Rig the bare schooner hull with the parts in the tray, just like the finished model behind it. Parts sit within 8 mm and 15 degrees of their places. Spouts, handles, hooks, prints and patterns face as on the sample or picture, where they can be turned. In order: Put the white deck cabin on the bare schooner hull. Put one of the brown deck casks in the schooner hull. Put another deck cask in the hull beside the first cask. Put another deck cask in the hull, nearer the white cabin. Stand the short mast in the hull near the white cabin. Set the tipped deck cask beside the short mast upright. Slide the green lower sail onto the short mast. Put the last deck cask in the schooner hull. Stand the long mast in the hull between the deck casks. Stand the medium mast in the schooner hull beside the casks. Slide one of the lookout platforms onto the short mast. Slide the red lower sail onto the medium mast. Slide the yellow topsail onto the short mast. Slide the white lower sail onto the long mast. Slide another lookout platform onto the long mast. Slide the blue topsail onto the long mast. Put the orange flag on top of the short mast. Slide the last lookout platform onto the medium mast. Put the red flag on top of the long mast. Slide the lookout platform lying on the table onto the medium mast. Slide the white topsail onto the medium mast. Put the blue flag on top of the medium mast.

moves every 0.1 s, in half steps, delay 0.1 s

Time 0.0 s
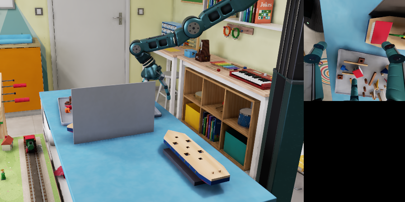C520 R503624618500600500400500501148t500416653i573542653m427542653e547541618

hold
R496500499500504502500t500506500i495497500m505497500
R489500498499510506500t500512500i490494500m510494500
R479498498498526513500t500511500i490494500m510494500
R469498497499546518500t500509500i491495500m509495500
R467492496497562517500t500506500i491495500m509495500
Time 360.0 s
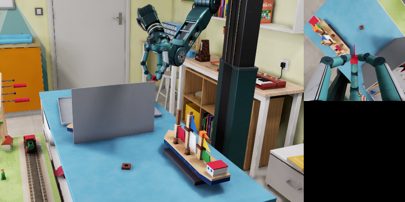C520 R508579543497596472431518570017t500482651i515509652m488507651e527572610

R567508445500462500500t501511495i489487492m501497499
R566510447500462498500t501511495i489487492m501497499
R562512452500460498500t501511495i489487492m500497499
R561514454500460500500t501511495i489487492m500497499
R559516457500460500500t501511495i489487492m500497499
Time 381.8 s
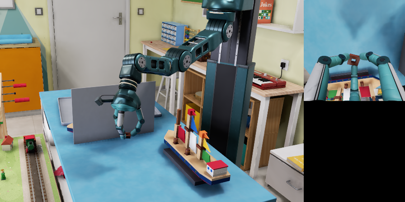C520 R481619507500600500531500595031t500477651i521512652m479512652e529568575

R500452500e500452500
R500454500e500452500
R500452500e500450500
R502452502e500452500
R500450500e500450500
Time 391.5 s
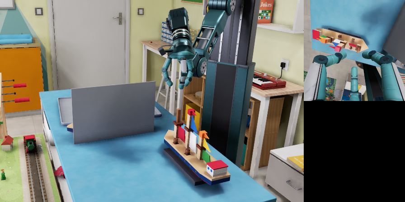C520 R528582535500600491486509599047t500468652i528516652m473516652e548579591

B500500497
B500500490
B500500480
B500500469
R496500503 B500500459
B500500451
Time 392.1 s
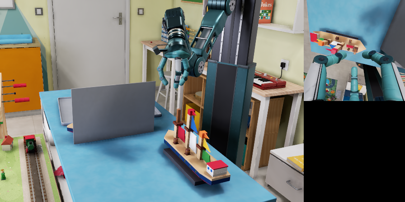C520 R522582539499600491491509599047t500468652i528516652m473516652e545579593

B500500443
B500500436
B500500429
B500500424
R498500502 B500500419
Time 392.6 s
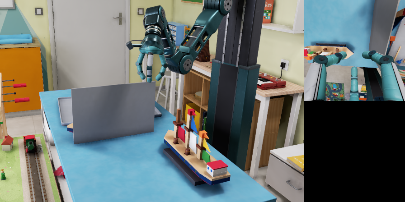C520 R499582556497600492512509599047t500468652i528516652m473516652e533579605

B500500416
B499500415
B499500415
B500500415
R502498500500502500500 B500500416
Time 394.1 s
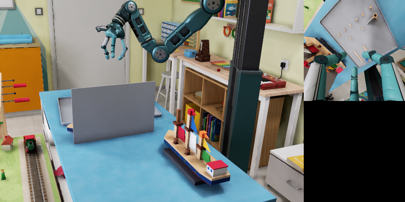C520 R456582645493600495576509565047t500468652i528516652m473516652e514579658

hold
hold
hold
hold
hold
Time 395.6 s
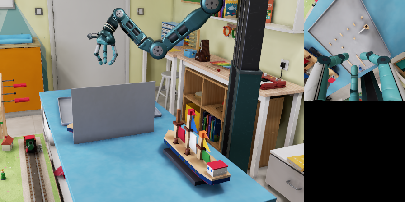C520 R443595662496600497575505566032t500476651i521512651m479512651e512576666

R451546558502498500500t500505499i494496498m506497498
R457544553502498500500t500510497i488493495m512493495
R460544548502498498500t500509497i489494495
R465548543504498497500t500495502i506503503m495503503
R472554536
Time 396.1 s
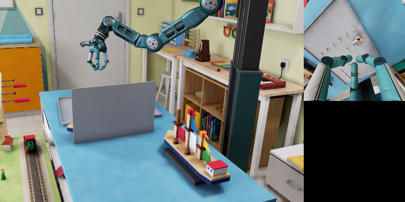C520 R431607676499600498574502567009t500485649i510506647m489506647e507569673

R481558528502498500500
R489554518
R494542509
R498524502
hold
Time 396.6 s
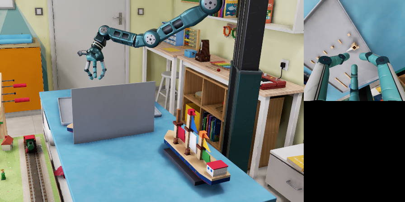C520 R427620682500600500573500568030t500476652i520512652m480512652e504564676

R500500498
hold
hold
R500510500e500510498
R500526500e500528498
R502544500e500542498
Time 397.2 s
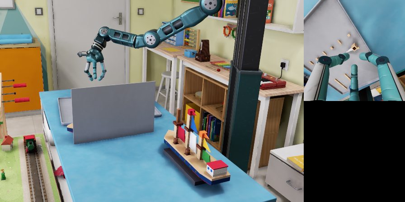C520 R427623682500600500573500568030t500476652i521512652m480512652e504566676

R500552500e500544498
R500552500e500542500
R500544500e500542498
R500532500e500542498
R500516500e500530498
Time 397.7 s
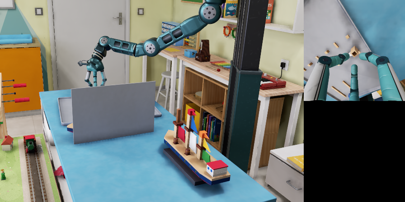C520 R428634682500600500573500568030t500476652i521512652m480512652e504575676

hold
hold
hold
hold
R500516500
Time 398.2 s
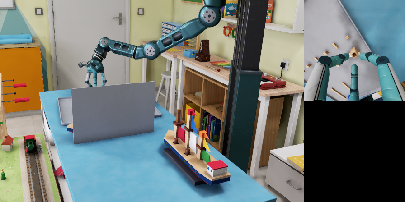C520 R428635682500600500573500568030t500476652i521512652m480512652e504579676

R500530498502500500500
R500538498
R498534500
R500526500
R500518500
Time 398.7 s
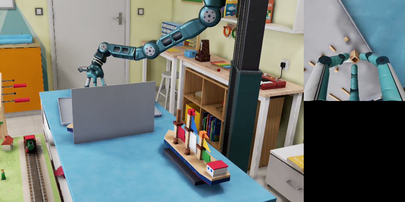C520 R427643681500600501573500568030t500476652i521512652m480512652e504579676

R500510500
hold
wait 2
Rt500505500i496498500m504498500
hold
Rt500505500i496497500m504498500
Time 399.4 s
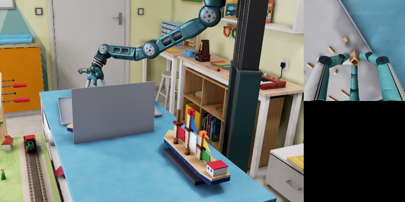C520 R427645681500600501573500568029t500478652i520512653m480511652e503578676

Rt500505500i495497500m504498500
Rt500502500i498499500m501500500
Rt500503498i495497497m505497497
Rt500507496i490494494m511494494
Rt500510495i486492492m514492492
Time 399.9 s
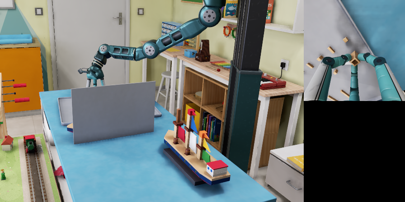C520 R427644682500600501573500568021t500482653i516509653m483510653e503578676

Ri487493493
hold
hold
R500496500
R500482500e500484500
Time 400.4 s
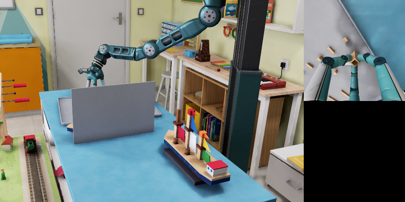C520 R427645681500600501573500568018t500483652i515509652m484509652e503578676

R500466500e500466500
R500450500e500456500
R502448500e502458500
R502450500e500458500
R502460500e500454500
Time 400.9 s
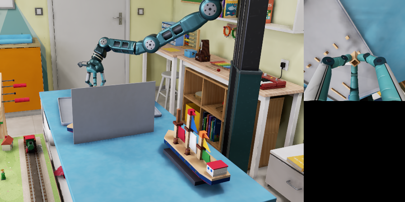C520 R427634682500600501573500568018t500483652i515509652m484509652e504571676

R500476500e498460500
hold
hold
hold
hold
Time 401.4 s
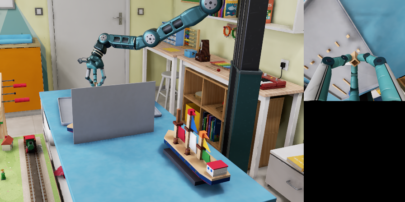C520 R427630682500600501573500568018t500483652i515509652m484509652e503563676

hold
R502494500502498502500
R504488499505494503500
R506482497511486506500
R505476495518476511500
R501472492528464517500
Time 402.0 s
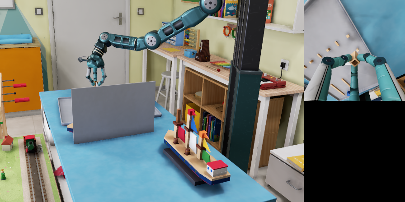C520 R428628682497600504570499571018t500483652i515509652m484509652e505567674

R494468491535456526500
R487462484538448532500
R484458479541444533500
R484454468542442531500i487494493
R491454461542440529500i487494493
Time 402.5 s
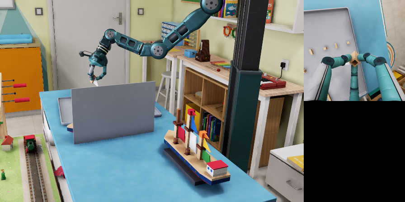C520 R425618679468591527538486591018t500483652i515509652m484509652e514578667

R495452450541438527500i487494494
R500454443543438525500i487494494
R504454434543438523500i487494494
R509456427542438521500i487494494
R512456419540436521500i487494493
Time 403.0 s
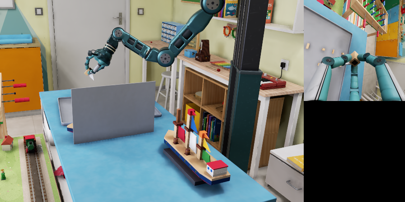C520 R423604664429565528490451587018t500483652i515509652m484509652e523586659

R516458410540436521500i487494493
R523460404540436521500i487494493
R529460399540434521500i487495494
R534462394538434522500i487495494
R539464389536434522500i487495494m513492493
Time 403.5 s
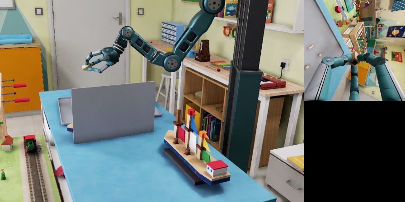C520 R428594642411545504463423553018t500483652i515509652m484509652e528590653

R544466386537434524500i487495494
R548468386535434524500i487495494
R557470386533434525500i487495494
R561470387533434527500i487495494m513492493
R566474391533434527500i487495494m513492493
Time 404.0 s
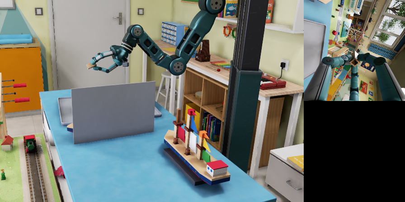C520 R440585611413531463465406502018t500483652i515509652m484509652e533592646

R570476392531436527500i487495494m513492493
R574478393530436529500i487495494m513492493
R579480396530436531500i487495494m513492493
R584482402530434533500i487495494m513492493
R588484403530434533500i487495494m513492493
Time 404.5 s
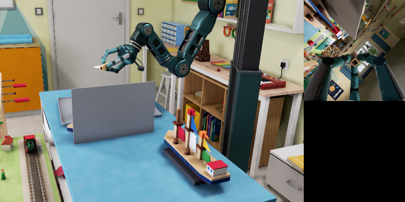C520 R459579583438528427500407464018t500483652i515509652m484509652e537592639

R589490409530436533500i487495494m513492493
R590492415531436535500i487495494m513492493
R592496422531436535500i487495494m513492493
R591498429531436537500i487495494m513492493
R590504435531436537500i487495494m513492493
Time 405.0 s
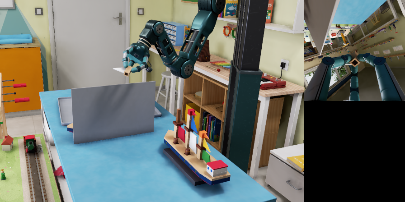C520 R485577557480540411556430456018t500483652i515509652m484509652e540591628

R587506442531436537500i487495494m513492493
R584510448531438537500i487495494m513492493
R579512455533440537500i487495494m513492493
R574514462535438536500i487495494m513492493
R570516469535438536500i487495494m513492493
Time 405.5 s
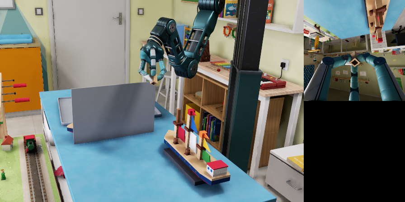C520 R506579544508561421589461479018t500483652i515509652m484509652e543588620

R563518476537440536500i487496494m513492493
R558520481537442536500i487496494m513492493
R551518489539442536500t499509496i487496494m513492493
R545518492541442535500t499509496i487496494m513492493
R540516497545442533500t499509496i487496494m513492493
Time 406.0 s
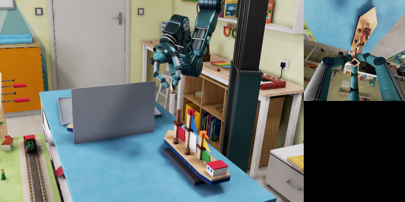C520 R522585539518587454597491523018t500483652i515509652m484509652e548583608

R533514500544444531500t499509496i487496494m513492493
R526514495542448531500t499509496i487496494m513492493
R521518492538456528500t499509496i487496494m514492493
R511518496526472518500t499509496i487496494
R502516500512488508500t499509496i487496494
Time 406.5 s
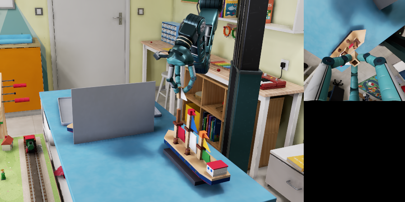C520 R530590539502600499575499566018t500483652i515509652m484509652e556577598

R498512502503496504500t499509496i487496494
Rt499509496i487496494
Rt499509496i487496494
Rt499509496i487496494
R500502500500502500500t499509496i487496494
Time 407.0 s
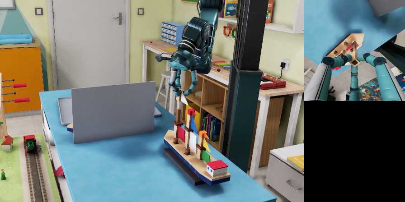C520 R530592539500600502573499568018t500483652i515509652m484509652e556577598

R498514500500506500500i487496494
R496528503500508498500i487496494
R496536503498506498500i487496494
R498536502i487496494
R500528500500502500500i487496494
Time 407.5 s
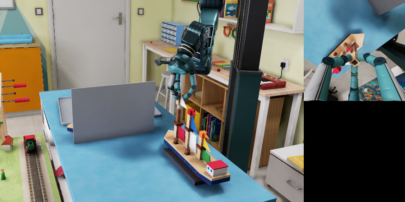C520 R529597540501600502576499565018t500483652i515509652m484509652e557579600

R502518500t499508496i487496494
R500512500t499508496i487496494
R500510502i487496494
R500506502t499508496i487496494
R500502500t499508496i487496494
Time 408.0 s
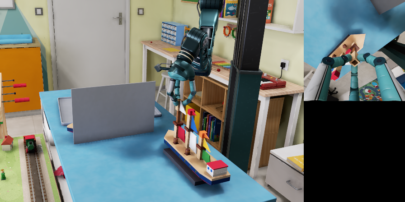C520 R530602540501600502577498564018t500483652i515509652m484509652e557581602

Rt499508496i487496494
Rt499508496i487496494
R500506500t499508496i487496494m514491492
R500540500t499508496i487496494
R500572502t499508496i487496494
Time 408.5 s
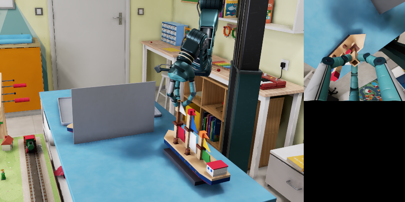C520 R529603540500600501577499564018t500483651i515509652m484509652e557581603

R501566504t499508496i487497494m513492493
R500534500500500500500t499508497i487497494m513492493
R500510500t499508497i487497494m514491493
Rt499508496i487497494
R500500500t499509496i487497494
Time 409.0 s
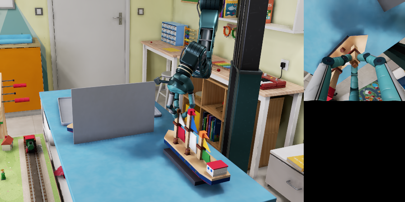C520 R530614540501600502577498564018t500483652i515509652m484509652e559585607

Rt499508496i487497494m514491492
Rt499506498i490497496m510493495
Rt500502499i496499498m504498498
Rt500499500i501500500m499500500
Rt500499500
Rt500498500i501501500m499501500
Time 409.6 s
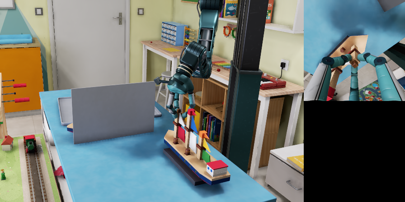C520 R530614540501600502577498564021t500482652i517510652m483510652e559585607

Rt500498500i502501500m498501500
Rt500497500i503502500m497502500
Rm498501500
Rt500497500
hold
R500498500m499500500
R500486500t500499500i501500500
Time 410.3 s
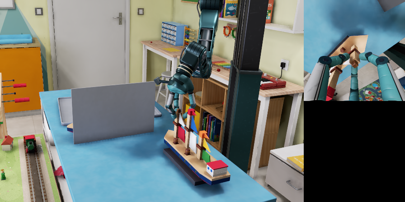C520 R530614540501600502577498564030t500477652i520512652m480512652e559585607

R500468502
R499440504500502500500
R496420511500506500500
R489418539500518500500
R482432568500530500500
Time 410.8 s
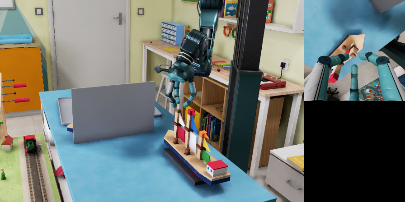C520 R529601541501600501579499562031t500476652i521512652m479512652e557582604

R473450584496536503500
R465462588493536507500
R456468583490534512500
R447470579487534517500
R444474581487534521500
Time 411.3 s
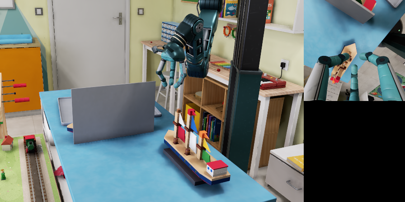C520 R520589562494600495593507536031t500476652i521512652m479512652e555585608

R443478592491534520500
R447482599495534517500
R450490605497534515500
R454498608498534513500
R461506609499534508500
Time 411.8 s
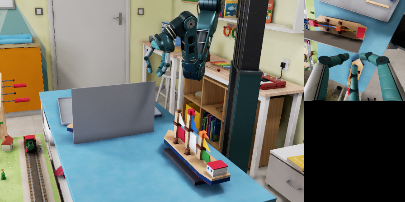C520 R506584586477597492597524505031t500476652i521512652m479512652e552590618

R467516608501536504500
R473526609500536502500
R478536606500538498500
R484546601499538492500
R490554591498538488500
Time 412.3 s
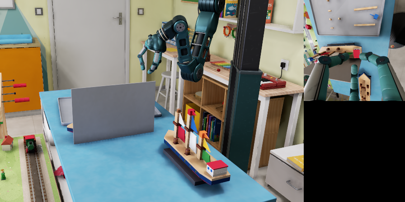C520 R499592616475597499593524471031t500476652i521512652m479512652e552597636

R497560582498538486500
R501562571496538487500
R504564564495536485500
R504564558495536485500
R506562554498536486500
